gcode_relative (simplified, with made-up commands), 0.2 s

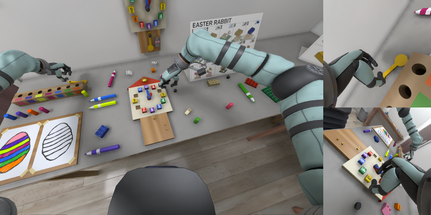R 536 -30 847, 0 0 -100, -27 96 0, 11, tips 14 23 91, 14 55 91, 6 36 62. L 646 510 800, 0 0 -100, -100 3 0, 11, tips 14 -23 91, 14 -55 92, 6 -36 62. Base. Head 0 45. Camera 207 1 1235, 50 0 -87, 0 -100 0

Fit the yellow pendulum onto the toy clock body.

T1 G91 G1 X0.0 Y0.0 Z0.0 A0.0 B0.0 C0.0 S10.9
T2 G91 G1 X-0.2 Y0.0 Z-20.3 A0.0 B0.0 C0.0 S10.5
